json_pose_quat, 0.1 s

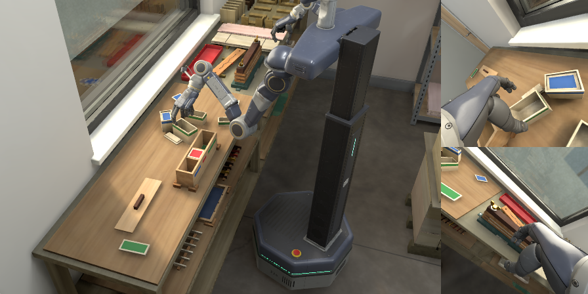R 443 -360 1031, 0 0 -100, 91 42 0, 43, tips 15 17 125, 23 76 125, 7 76 125, -10 41 66, -22 39 60. L 481 341 925, 0 0 -100, -13 -99 0, 79, tips 15 0 125, 24 -94 126, 7 -94 126, -10 -41 66, -21 -39 60. Base. Camera -696 1473 2117, 50 -58 -64, -77 -64 -2
{"right": {"position": [0.443, -0.360, 1.031], "rotation": [0.000, -0.538, -0.843, 0.001], "gripper": 0.043, "thumb": [0.015, 0.017, 0.125], "index": [0.023, 0.076, 0.125], "middle": [0.007, 0.076, 0.125], "ring": [-0.010, 0.041, 0.066], "little": [-0.022, 0.039, 0.060]}, "left": {"position": [0.481, 0.341, 0.925], "rotation": [0.000, 0.998, -0.063, 0.001], "gripper": 0.079, "thumb": [0.015, 0.000, 0.125], "index": [0.024, -0.094, 0.126], "middle": [0.007, -0.094, 0.126], "ring": [-0.010, -0.041, 0.066], "little": [-0.021, -0.039, 0.060]}, "base": [0.000, 0.000, 0.000]}

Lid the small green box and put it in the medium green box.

{"right": {"position": [0.443, -0.361, 1.031], "thumb": [0.015, 0.018, 0.125], "index": [0.024, 0.076, 0.125], "middle": [0.007, 0.075, 0.125], "little": [-0.021, 0.039, 0.059]}, "left": {"position": [0.482, 0.339, 0.907], "rotation": [0.000, 0.999, -0.050, 0.001], "middle": [0.007, -0.095, 0.126]}}
